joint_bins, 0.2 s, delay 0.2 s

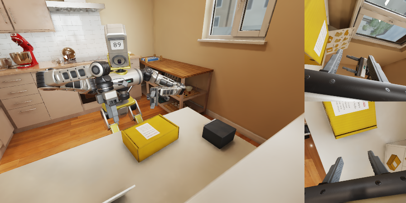R joints 128 46 -106 94 -72 91 -46, 480 -233 980, 21 1 -98, 98 3 21, 60. L joints 54 46 -69 138 -21 -43 -8, 432 8 962, 75 -65 16, -10 13 99, 59. Torso joints 241. Base. Camera 999 -370 1309, -74 49 -45, 57 82 -3

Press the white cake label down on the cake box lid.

128 128 128 128 128 128 128 139 128 128 128 128 128 128 128 138 128 128 128 128
